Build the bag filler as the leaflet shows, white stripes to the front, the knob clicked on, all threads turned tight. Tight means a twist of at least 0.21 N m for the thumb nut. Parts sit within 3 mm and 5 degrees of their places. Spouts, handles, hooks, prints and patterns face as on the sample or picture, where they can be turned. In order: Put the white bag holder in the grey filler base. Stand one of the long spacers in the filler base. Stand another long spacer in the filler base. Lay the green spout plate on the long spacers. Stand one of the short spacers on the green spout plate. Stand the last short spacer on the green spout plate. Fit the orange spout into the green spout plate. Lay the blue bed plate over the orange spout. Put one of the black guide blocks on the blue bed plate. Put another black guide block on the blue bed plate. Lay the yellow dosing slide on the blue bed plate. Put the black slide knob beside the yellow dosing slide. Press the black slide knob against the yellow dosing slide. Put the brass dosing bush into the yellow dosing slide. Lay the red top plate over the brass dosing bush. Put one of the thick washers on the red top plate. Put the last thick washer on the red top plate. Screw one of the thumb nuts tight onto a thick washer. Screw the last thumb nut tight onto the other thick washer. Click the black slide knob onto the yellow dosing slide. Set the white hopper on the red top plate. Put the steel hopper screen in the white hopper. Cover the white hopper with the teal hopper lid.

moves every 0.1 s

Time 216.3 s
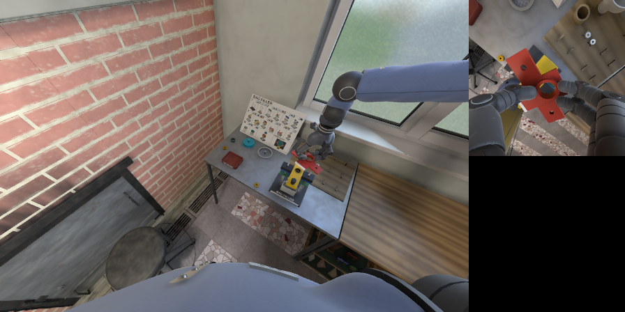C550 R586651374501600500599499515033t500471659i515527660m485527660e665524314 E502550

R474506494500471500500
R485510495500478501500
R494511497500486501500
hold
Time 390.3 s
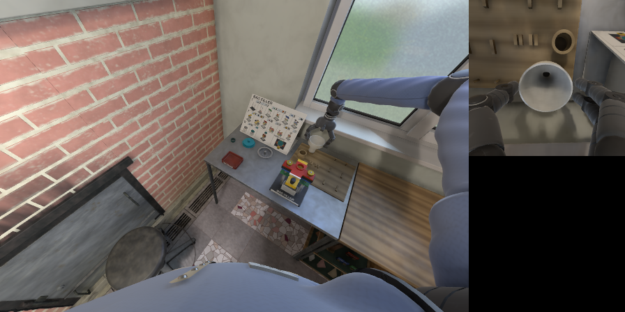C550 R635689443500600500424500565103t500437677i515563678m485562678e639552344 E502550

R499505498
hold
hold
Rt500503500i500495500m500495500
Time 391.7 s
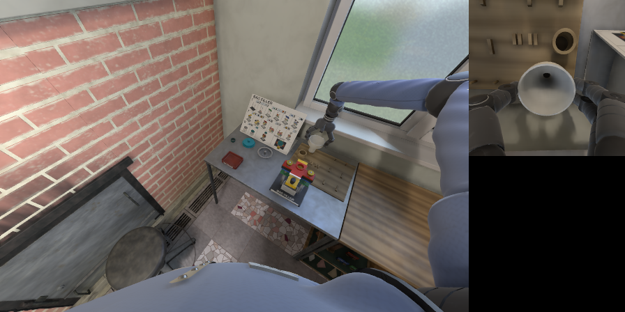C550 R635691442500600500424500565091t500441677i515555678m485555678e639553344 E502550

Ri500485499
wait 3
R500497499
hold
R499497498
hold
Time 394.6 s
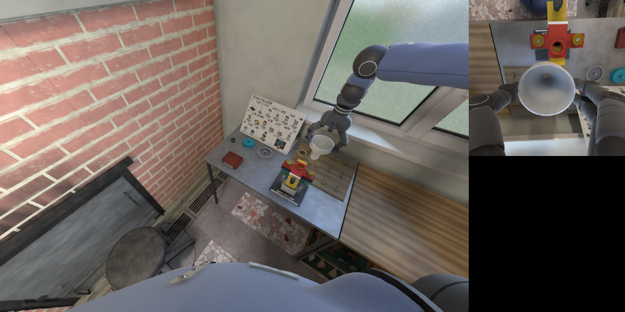C550 R598635383500600501425499566091t500441677i515555678m485555678e670524307 E502550

R456474474e486471509
R459483476499501500500
R464493479
R478504487
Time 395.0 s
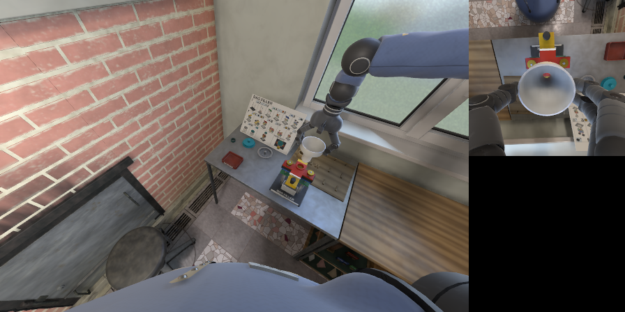C550 R585630375501600501426500567091t500441677i515555678m485555678e665515311 E502550

R490510494
R497508498
hold
hold
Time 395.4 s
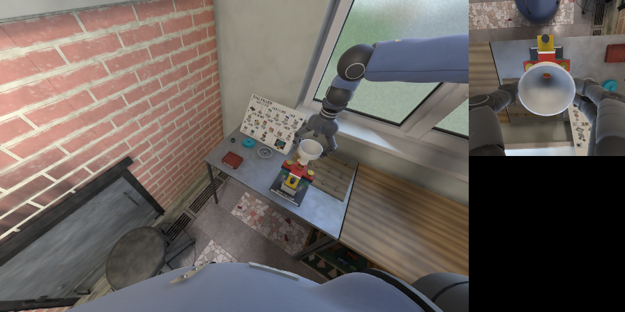C550 R582633374500600500426500567091t500441677i515555678m485555678e664517312 E502550

hold
hold
hold
hold
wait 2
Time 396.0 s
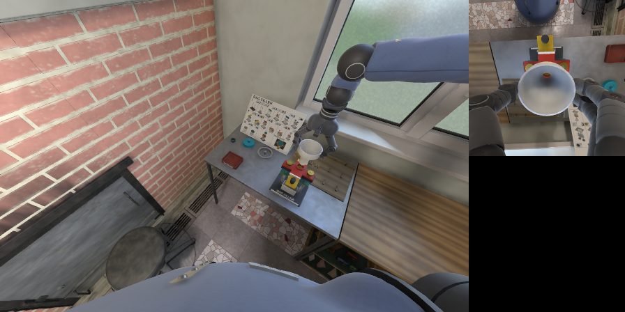C550 R582633374500600500426500567091t500441677i515555678m485555678e664517312 E502550

R498499499
hold
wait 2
R499503499
R498508499
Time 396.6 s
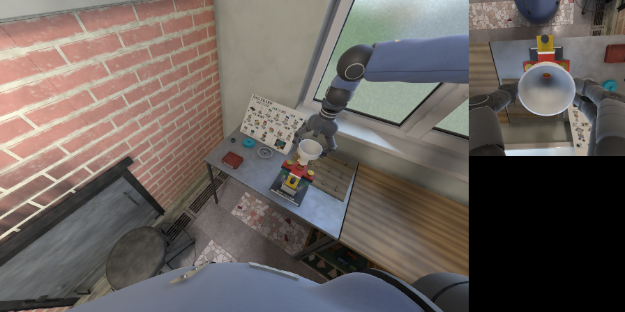C550 R582634374500600500426500567091t500441677i515555678m485555678e664517313 E502550

R498510499499500500500
R498509499e500504502
R498507499
R498505499
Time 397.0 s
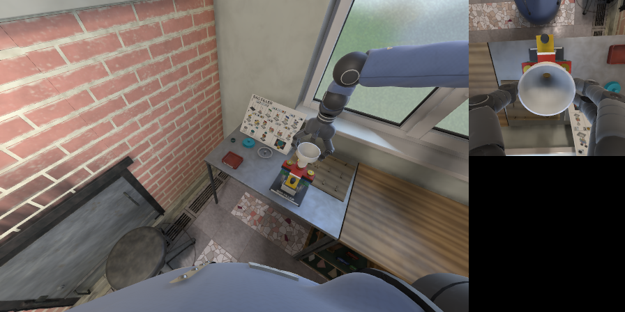C550 R582638374500600499426501567091t500441677i515555678m485555678e663518314 E502550

R499503499
R499503499
hold
hold
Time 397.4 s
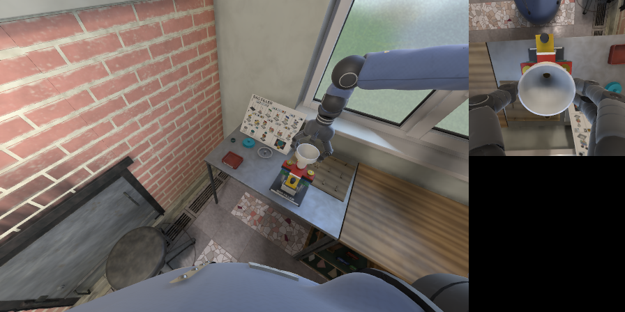C550 R582640374500600499426500567091t500441677i515555678m485555678e663520315 E502550

hold
hold
R499501499
R499504499
R499505499
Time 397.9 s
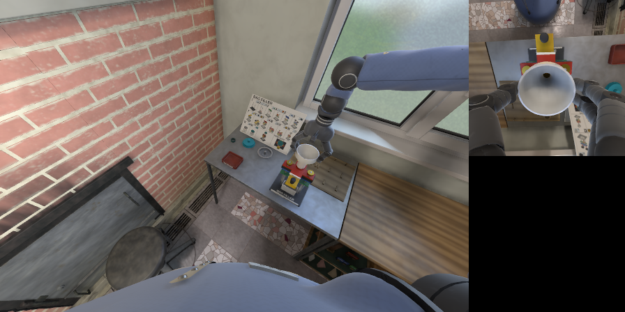C550 R582641374500600499426500567091t500441677i515555678m485555678e664520315 E502550

R499504499
hold
hold
hold
R499499498t500514500i500488500m500489500
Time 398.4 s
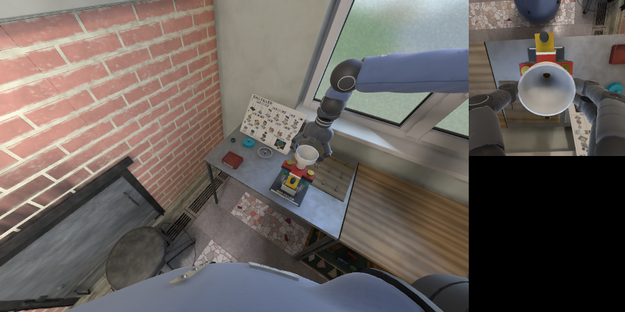C550 R582643374500600499426500567091t500441677i515555678m485555678e664521315 E502550

Rt500506500i500495500m500495500
Rt500499500i500501500m500501500
Rt500498500i500502500m500502500
Rt500497500i500503500m500503500
Rt500497500i500504500m500504500
Rt500497500
Rt500499500i500503500m500504500
R498498499
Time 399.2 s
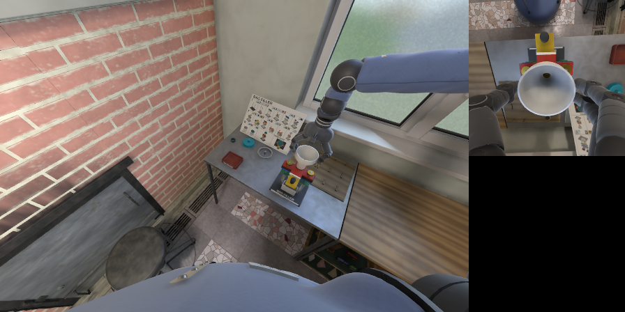C550 R582643374500600499426500567101t500436677i515560678m485559678e664521315 E502550

Rt500501500
hold
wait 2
R499492499t500495500i500506500m500505500
R499484499
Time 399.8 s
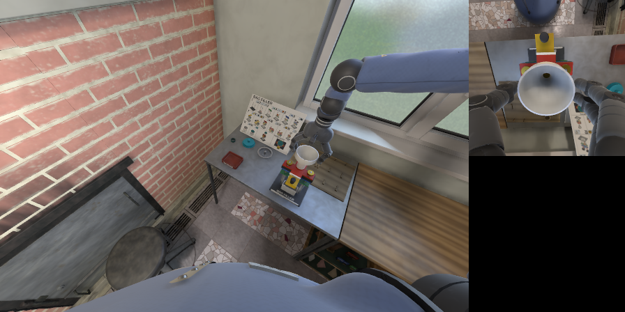C550 R582642374500600499426500567103t500436677i515562678m485562678e664521315 E502550

R499472500e502488493
R498466505m500502500e500483494
R498471522e493486504
R499483539e486493516
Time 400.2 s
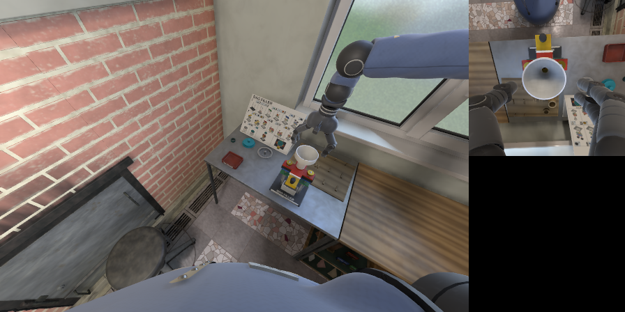C550 R582630378500600500426500567112t500432677i515567678m485566678e662515315 E502550

R500500549e482501524
R499513552e479506528
R497521550e477510530
R493522547501499500500e475511531
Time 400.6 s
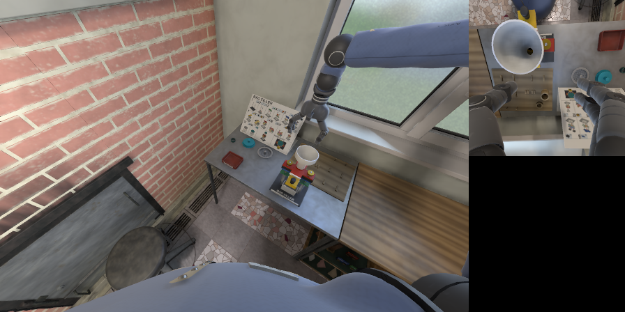C550 R582634399500600498426501567112t500432677i515567678m485566678e653515326 E502550

R487523545e471512533
R482523543
R475523542
R470523539
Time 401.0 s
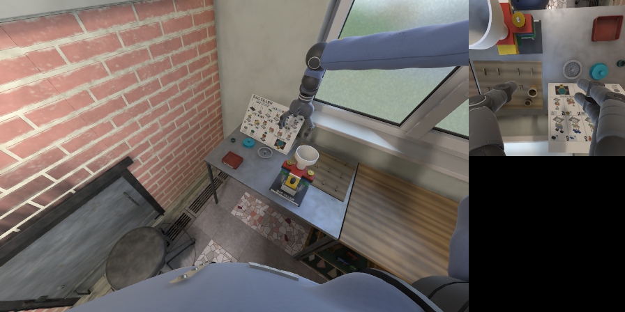C550 R575645419499600498425501566112t500432677i515567678m485566678e639521341 E502550

R465524535
R463525531e461518530
R465530527e461521528
R468537524e462526526
